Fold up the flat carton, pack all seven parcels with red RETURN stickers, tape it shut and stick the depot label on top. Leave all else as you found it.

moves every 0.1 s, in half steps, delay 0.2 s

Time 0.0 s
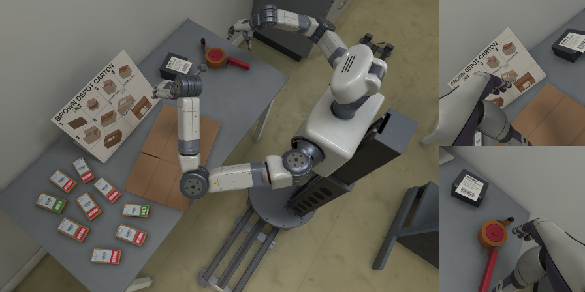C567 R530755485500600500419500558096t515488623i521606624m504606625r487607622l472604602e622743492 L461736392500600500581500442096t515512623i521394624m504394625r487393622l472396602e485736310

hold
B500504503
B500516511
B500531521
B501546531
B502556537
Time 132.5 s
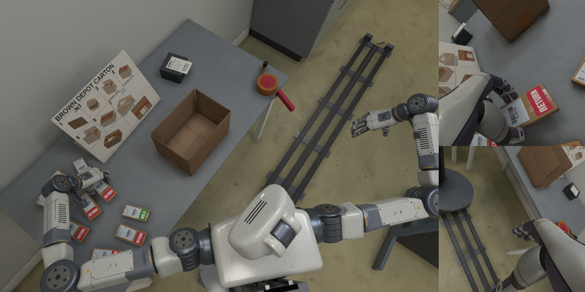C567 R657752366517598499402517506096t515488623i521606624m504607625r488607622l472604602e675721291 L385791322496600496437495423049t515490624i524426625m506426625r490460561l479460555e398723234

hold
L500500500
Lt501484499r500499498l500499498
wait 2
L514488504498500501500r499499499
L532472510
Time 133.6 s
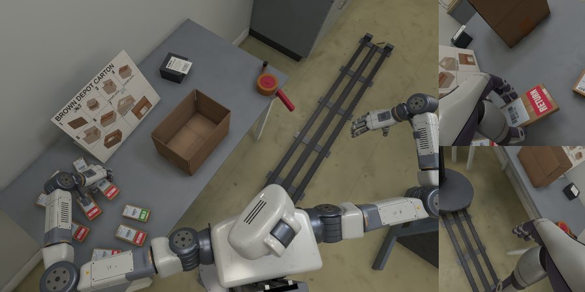C567 R657752366517598499402517506096t515488623i521606624m504607625r488607622l472604602e675721291 L390786323495600495437493423049t515490624i524426625m506426625r490457556l478458551e399722233

L604406529494498505500
L605408531491498505500
L603408531491498505500
L602410533491500505500
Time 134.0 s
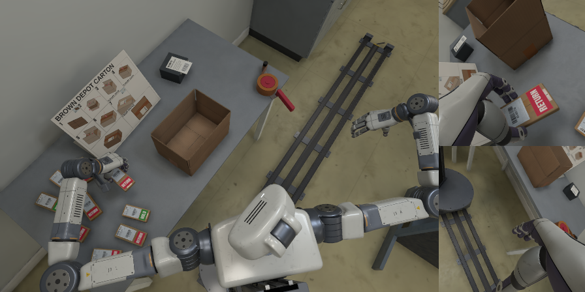C567 R657752366517598499402517506096t515488623i521606624m504607625r488607622l472604602e675721291 L410768329491599490438487423049t515490624i524426625m506426625r490457556l478458551e398723236

L605416542491500505500e490530627
L606426554491498505500e501518649
L606446575491498505500
L601468593491498505500
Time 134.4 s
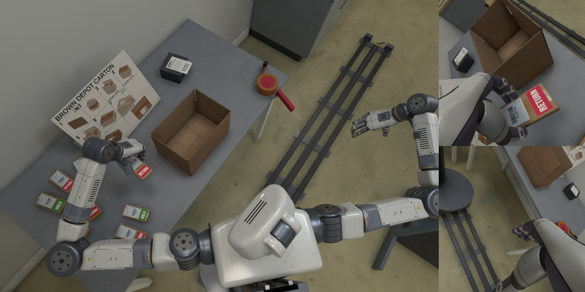C567 R657752366517598499402517506096t515488623i521606624m504607625r488607622l472604602e675720291 L430751335487598484439480423049t515490624i524426625m506426625r490457556l478458551e395729255

L594488607491498505500
L589496613492498507500
L589502616492500507500
L585512609492500507500
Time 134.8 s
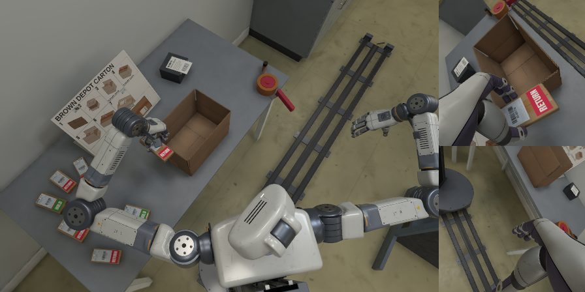C567 R657752366517598499402518506096t515488623i521606624m504607625r488607622l472604602e675721291 L450743352484596478441473424049t515490624i524426625m506426625r490457556l478458551e402730287

L566546583
L541584554497500503500e529526533
L514612522
L501622507
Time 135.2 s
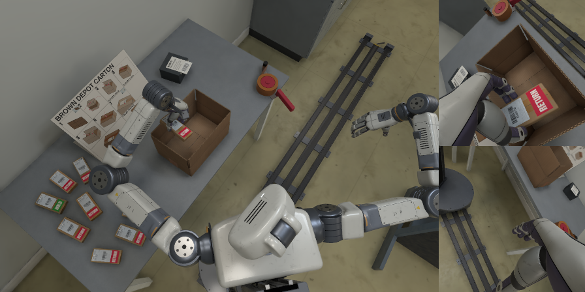C567 R657752366517598499402517506096t515488623i521606624m504607625r488607622l472604602e675721291 L466745372480594473443466425049t515490624i524426625m506426625r490457556l478458551e416729312

L497628500
L499632498
L499634498
L499636498
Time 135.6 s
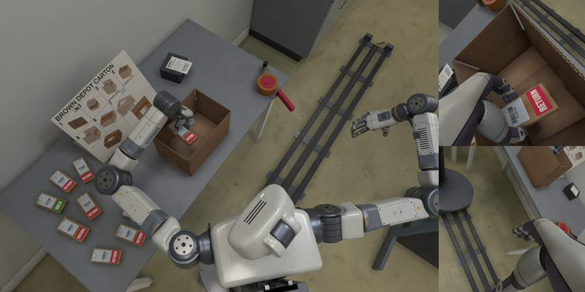C567 R657752366517598499402517506096t515488623i521606624m504607625r488607622l472604602e675720291 L468769376479594472443465426049t515490624i524426625m506426625r490457556l478458551e416739310

L500612500e498540483
L500578500
L500542500
L502524499
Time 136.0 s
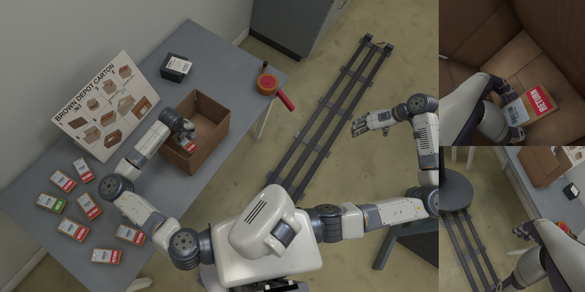C567 R657752366517598499402517506096t515488623i521606624m504607625r488607622l472604602e675720291 L468794375479594472443465426049t515490624i524426625m506426625r490457556l478458551e415750306

L500508500
hold
hold
hold
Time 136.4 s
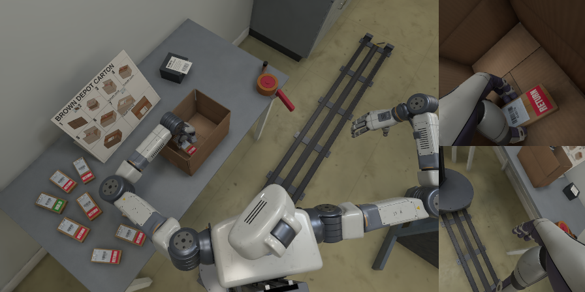C567 R657752366517598499402517506096t515488623i521606624m504607625r488607622l472604602e675720291 L468800375479594472443466425049t515490624i524426625m506426625r490457556l478458551e416752305

Lt500489499i500505499m500506498
Lt500497500i500501500m500502500
Lt500501500i500499500m500499500
Lt500503500i500496500m500496500
Lt500505500i500493500m500493500
Lt500514500i500481500m500480500r500503503l500501501
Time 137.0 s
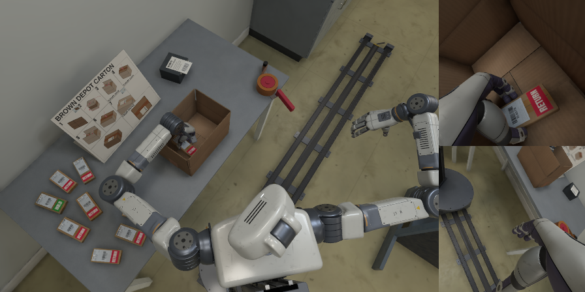C567 R657752366517598499402517506096t515488623i521606624m504607625r488607622l472604602e675720291 L468800375480594472443466425052t515492624i524424625m506424626r490457556l478458551e415752305

Lt500508500i500484500m500484500r500502506l501502505
Lr500501505l500502504
Lt500498500r500500503l500500504
Lr500500502l500501504
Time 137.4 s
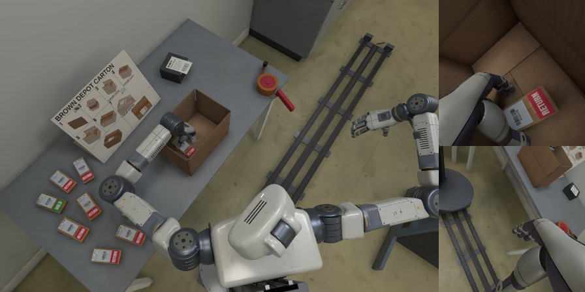C567 R657752366517598499402517506096t515488623i521606624m504607625r488607622l472604602e675720291 L468800375480594472443466425080t515502625i524407625m506407626r490460560l478460554e415752305

L500498500r500500502l501501504
L500486500r500500502
L500468500r500500502
L500432500r500500502
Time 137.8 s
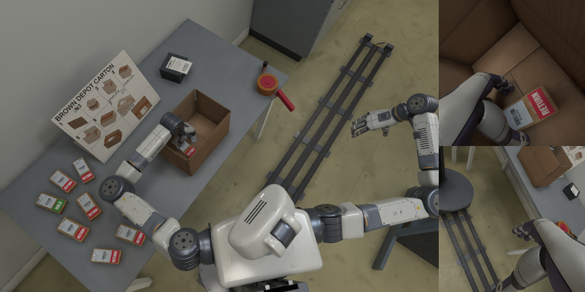C567 R657752366517598499402517506096t515488623i521606624m504607625r488607622l472604602e675720291 L468800375479594472443465425080t515501625i524406625m506406626r490460563l478461559e415752305

L500398500r500500502
L501374502
L501368502
L501368502
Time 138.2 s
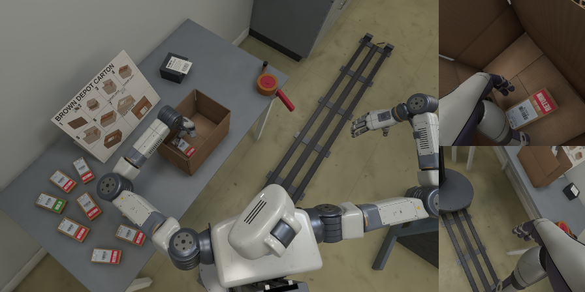C567 R657752366517598499402517506096t515488623i521606624m504607625r488607622l472604602e675720291 L468785375480594473443466425080t515501625i524406625m506406626r490460565l479461559e415748307

L499368498500500500500e507436520
L492368491
L482380476502500499500
L458416444503502497500
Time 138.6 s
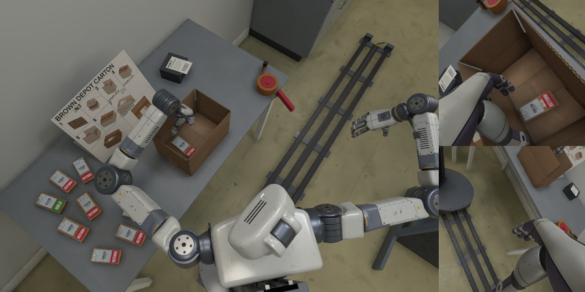C567 R657752366517598499402517506096t515488623i521606624m504607625r488607622l472604602e675720291 L468759375480594473443466425080t515501625i524406625m506406626r490460566l479461559e416736311

L434454414505504496500
L419484396505506496500
L415492391505506493500
L416498393505504493500
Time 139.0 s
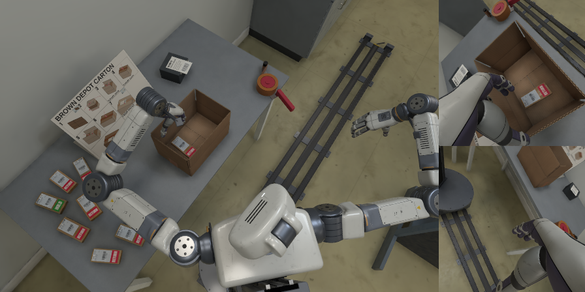C567 R657752366517599499402517506096t515488623i521606624m504607625r488607622l472604602e675720291 L459744363481595476441469425080t515501625i524406625m506406626r490460566l479461559e411730304

L414504397505504493500
L411518405505506496500
L402534416506506495500
L398552430505506493500
